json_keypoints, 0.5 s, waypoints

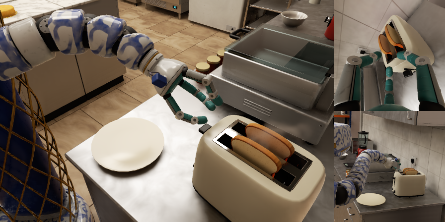R 219 786 252, 47 76 -46, -24 -39 -89, 41, tips 0 -29 147, 25 14 147, -25 14 147. Camera 641 668 606, -76 4 -65, 6 100 0
{"arm": {"points": [163.2, 695.7, 306.7, 226.4, 798.4, 278.7, 211.8, 774.5, 224.5], "thumb": [0.0, -28.7, 146.6], "index": [24.6, 14.2, 146.7], "middle": [-24.5, 14.1, 146.7]}}

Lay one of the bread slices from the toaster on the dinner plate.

{"arm": {"points": [241.9, 762.4, 282.1, 305.1, 865.0, 253.9, 290.6, 841.3, 200.1], "thumb": [0.0, -28.3, 146.6], "index": [24.2, 14.5, 146.8], "middle": [-24.2, 14.5, 146.8]}}
